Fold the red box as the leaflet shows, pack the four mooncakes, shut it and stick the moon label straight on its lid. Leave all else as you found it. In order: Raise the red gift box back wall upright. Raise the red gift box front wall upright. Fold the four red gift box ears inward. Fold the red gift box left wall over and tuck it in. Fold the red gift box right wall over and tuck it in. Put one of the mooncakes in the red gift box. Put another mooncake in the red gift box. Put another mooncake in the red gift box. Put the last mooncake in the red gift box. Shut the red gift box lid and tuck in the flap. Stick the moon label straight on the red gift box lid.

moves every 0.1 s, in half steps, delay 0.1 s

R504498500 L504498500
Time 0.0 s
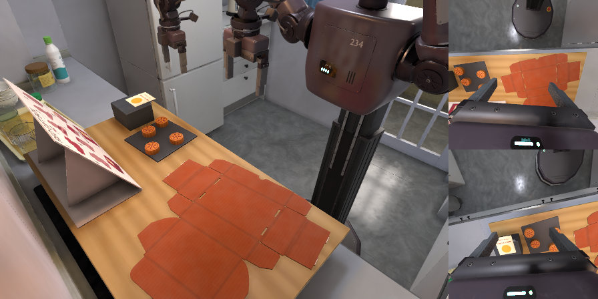C540 R455605488500600500561500421110e517521530 L511584411500600500561500421110e598503403

E510503
E535511
E568523
E599533
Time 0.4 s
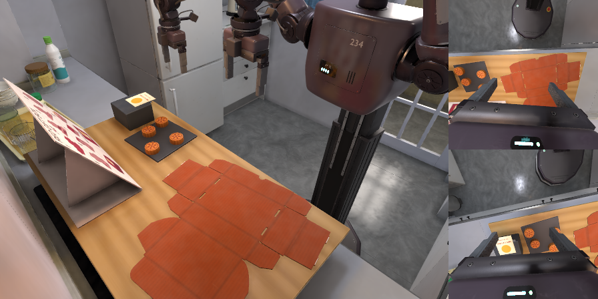C540 R455605488500600500561500421110e517521530 L511584411500600500561500421110e598503403

E619539
E621540
E606535
E574525
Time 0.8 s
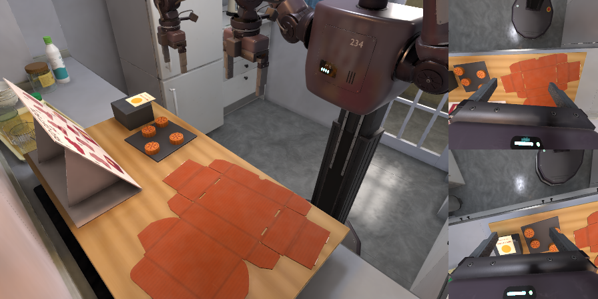C540 R455605488500600500561500421110e517521530 L511584411500600500561500421110e598503403

hold
hold
hold
hold
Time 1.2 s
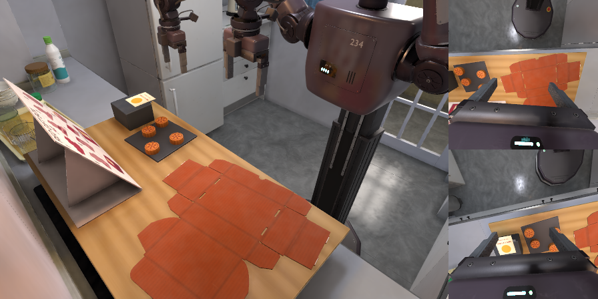C540 R455605488500600500561500421110e517521530 L511584411500600500561500421110e598503403

hold
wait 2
B499499505
B497498519
B495496536
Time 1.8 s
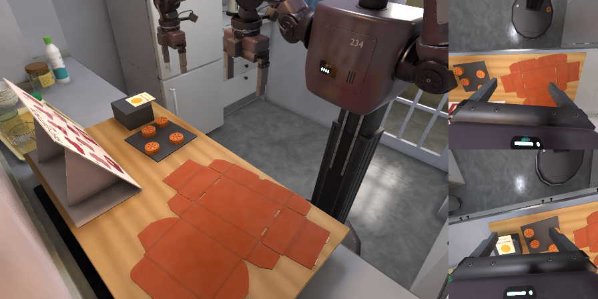C540 R454605486500600500562500421110e516521530 L512584410500600500562500421110e598503403

B494496544
B494496540
B496498524
hold
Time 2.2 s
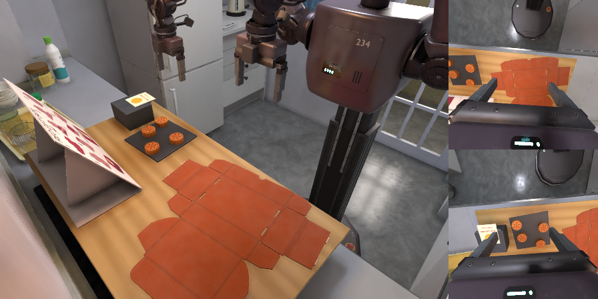C540 R454604469500600500571500430110e509521520 L521584401500600500571500430110e607503406

hold
hold
hold
hold
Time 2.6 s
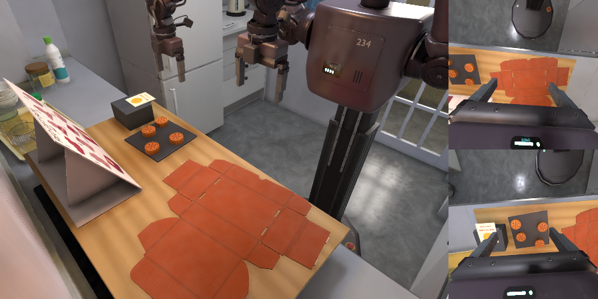C540 R453605470500600500571500429110e509521520 L520584401500600500571500429110e607503406

hold
hold
hold
hold
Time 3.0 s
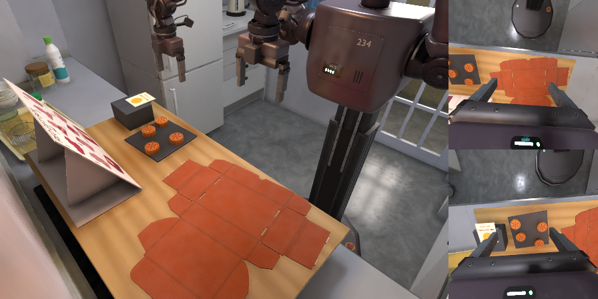C540 R454604470500600500571500430110e509521521 L520584401500600500571500429110e607503406

hold
R503494500 L504494499
R506480500e497484494 L506482500e494486500
R506464500e496466496 L506466500e494468500
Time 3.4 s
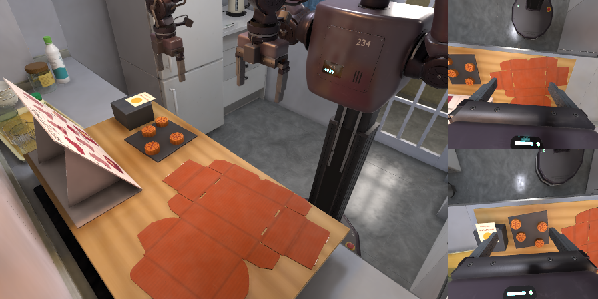C540 R453603470500600500571499430110e509520520 L520582401500600500571500429110e607501406

R504452501e497456494 L504452501e494460500
R504446501e500454492 L503446500e496460501
R503450500e499458493 L503450500e494462500
R503458500e496462493 L504460499e493464499
